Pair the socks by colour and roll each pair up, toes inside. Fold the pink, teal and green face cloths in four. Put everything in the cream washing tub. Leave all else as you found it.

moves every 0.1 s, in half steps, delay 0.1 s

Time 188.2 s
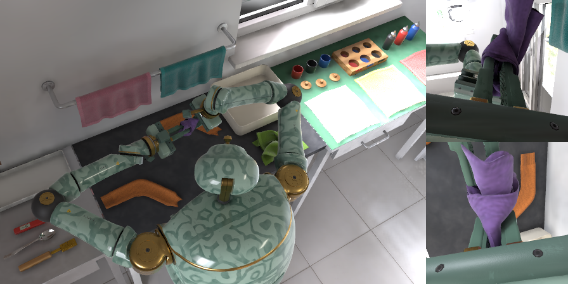C556 R499794470468592523444463574010e580769484 L492788462580509560446467577011e398774379

L499500498500500500495
hold
L502498499
hold
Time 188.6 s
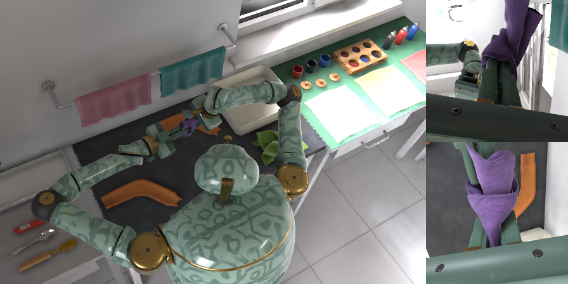C556 R499794470468592523444463574010e580769484 L492788462580509560446467577003e398774379

hold
hold
hold
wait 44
R500500500500500500510
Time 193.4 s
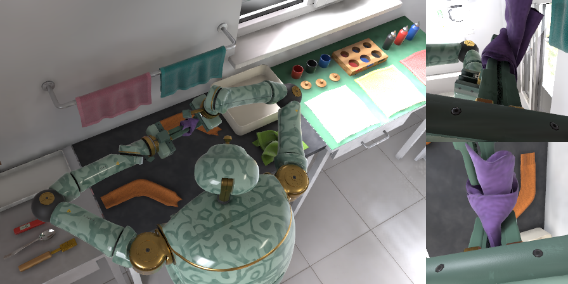C556 R499794470468592523444463574010e580769484 L492788462580509560446467577003e398774379

R500500500500500500506
hold
hold
R501498497500500500508
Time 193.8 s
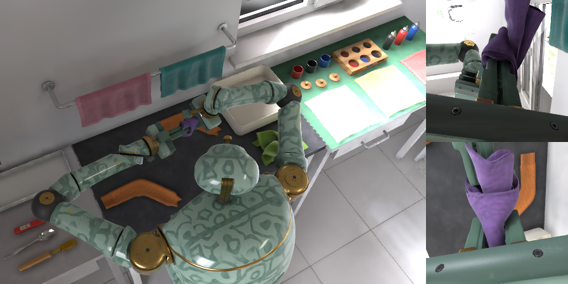C556 R499794470468592523444463574016e580769484 L492788462580509560446467577003e398774379

hold
hold
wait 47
L502500499
L505500502
